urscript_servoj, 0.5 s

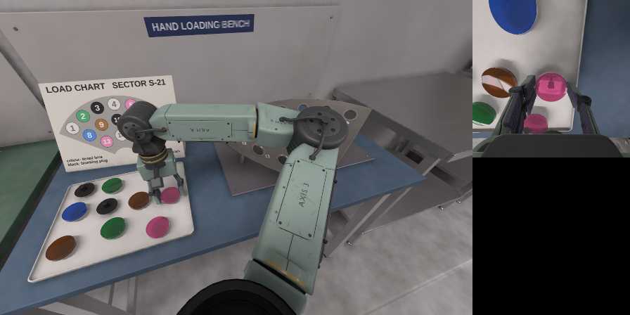R joints 32 105 -81 120 -72 90 -108, 575 204 885, 0 0 -100, 29 -96 0, 56. Torso joints 599. Base. Head 0 42. Camera 239 0 1335, 74 0 -67, 0 -100 0
servoj([0.5653, 1.8412, -1.4062, 2.0973, -1.2550, 1.5737, -1.8848])
rq_move(136)
set_torso([0.599])
set_base([0.000, 0.000, 0.0000])
set_head([0.0018, 0.7384])

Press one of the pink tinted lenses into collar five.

servoj([0.5868, 1.9003, -1.2950, 2.0499, -1.1648, 1.6406, -1.8976])
rq_move(155)
